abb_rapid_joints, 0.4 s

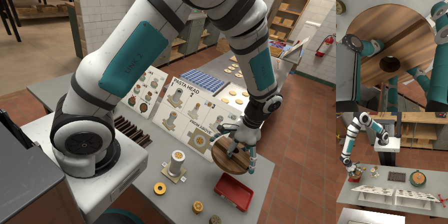R joints 37 28 109 0 42 -23, 465 -302 226, 1 -1 -100, 97 -23 1, 49, tips 0 -35 146, 89 -29 145, 16 27 145, -17 27 145, -89 -29 145. Torso joints 824. Base. Camera -87 -278 739, 68 37 -63, 57 -81 14
MoveAbsJ [36.8,27.6,109.5,0.1,42.2,-23.4], vmax, fine, tool0;
g_MoveTo 49.3;
Set_thumb [0.0,-34.6,146.1];
Set_index [88.6,-28.7,144.9];
Set_middle [16.4,27.0,145.5];
Set_ring [-16.6,26.9,145.3];
Set_little [-89.4,-29.1,145.2];
Set_torso [824.1];
Set_base [0.0,0.0,0.0];

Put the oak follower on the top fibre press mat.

MoveAbsJ [24.8,17.8,122.2,0.0,39.9,-12.9], vmax, fine, tool0;
g_MoveTo 34.4;
Set_thumb [0.0,-8.7,133.6];
Set_index [88.7,-28.6,144.9];
Set_middle [15.3,6.1,137.4];
Set_ring [-15.7,6.9,137.4];
Set_little [-89.0,-29.1,145.4];
